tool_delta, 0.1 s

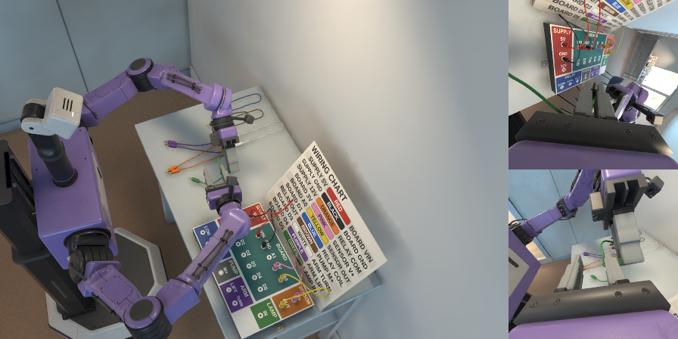R -39 1223 756, -31 24 92, 95 1 32, 40. L 16 1219 771, 25 61 -75, 25 -79 -56, 11. Base. Camera 1454, 5 84 53, 100 -6 0

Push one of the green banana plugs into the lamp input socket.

R505501492500499499499 L501496501503500501489 B500500500
